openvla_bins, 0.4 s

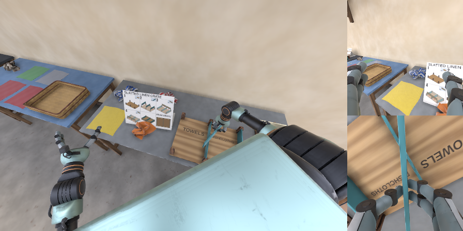R 312 98 824, 0 57 82, -70 -59 41, 3, tips 0 -10 145, 12 10 147, -12 10 146. L -420 75 520, -32 -75 58, 94 -16 32, 126, tips 0 75 145, 12 -74 147, -12 -74 147. Base. Head -25 55. Camera 903, 0 -57 -82

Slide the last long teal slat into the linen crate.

59 124 131 128 95 81 0 128 128 128 128 127 127 128 128 128 128 128 128 128 128 128 255 128 128 128 128 128 128 128 128 128 128 128 128 128 128
